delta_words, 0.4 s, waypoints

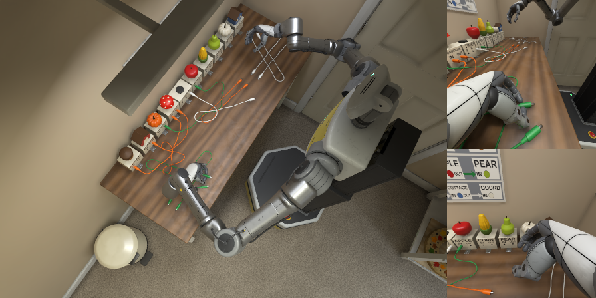R 214 1339 934, -43 84 -33, -61 0 79, 40, tips 14 23 134, 25 79 135, 6 79 135, -11 80 131. L 1 1509 318, 54 84 -9, -16 0 -99, 2, tips 18 -38 122, 19 -65 123, 7 -47 80, -11 -44 71. Base. Camera 1513, 5 96 29, 100 -6 0

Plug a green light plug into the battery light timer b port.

R right 0 close 1t500500500i500500500m500500500r500500500 L right 1 down 3 near 1 tipaway 0 close 2t501491497i501509496m500500499r500500498 B500500500
